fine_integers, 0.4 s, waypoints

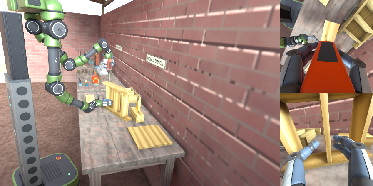R 548 -157 133, 99 -13 0, -13 -99 0, 36, tips 0 -27 145, 12 26 146, -12 26 147. L 606 -38 419, 1 0 -100, 99 14 1, 35, tips 0 26 144, 12 -27 146, -12 -26 146. Base. Camera -315 -1448 745, 66 69 -31, 74 -67 8
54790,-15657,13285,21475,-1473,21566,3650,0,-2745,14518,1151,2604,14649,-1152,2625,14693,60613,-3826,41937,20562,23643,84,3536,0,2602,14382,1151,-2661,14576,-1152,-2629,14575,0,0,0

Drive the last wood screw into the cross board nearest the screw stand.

54801,-15656,13282,21475,-1467,21561,3655,0,-2753,14513,1151,2612,14622,-1152,2637,14687,60555,-3786,41572,20615,23688,74,2049,0,-602,12975,1151,34,13653,-1152,42,13658,2,0,0
